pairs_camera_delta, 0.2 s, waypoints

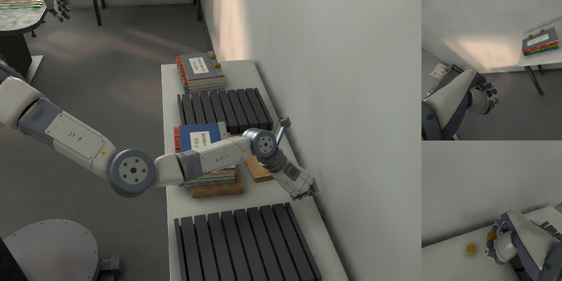R 251 141 1023, 21 54 81, 79 40 -47, 10, tips 17 29 107, 18 63 108, 6 45 63, -10 42 57, -22 42 51. L -547 -459 1346, 11 66 74, -67 60 -44, 10, tips 15 -35 124, 21 -59 126, 4 -60 125, -12 -60 121, -28 -62 109. Base. Camera 818, 0 -76 -65

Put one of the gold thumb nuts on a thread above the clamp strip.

R: position x=-29 y=-34 z=+6 rotation rx=+0.6 ry=-19.1 rz=-16.0 grip=-10 thumb thumb_x=+1 thumb_y=+10 thumb_z=-5 index index_x=+2 index_y=-12 index_z=-6 middle middle_x=+0 middle_y=+0 middle_z=+1 ring ring_x=-1 ring_y=+1 ring_z=-1 little little_x=+0 little_y=+0 little_z=+1 | L: position x=+0 y=+0 z=+0 rotation rx=+0.1 ry=-0.1 rz=+0.0 grip=+1 thumb thumb_x=+0 thumb_y=+0 thumb_z=+0 index index_x=+0 index_y=+0 index_z=+0 middle middle_x=+0 middle_y=+0 middle_z=+0 ring ring_x=+0 ring_y=+0 ring_z=+0 little little_x=+0 little_y=+0 little_z=+0 | base forward=+0 left=+0 turn_left=+0.0
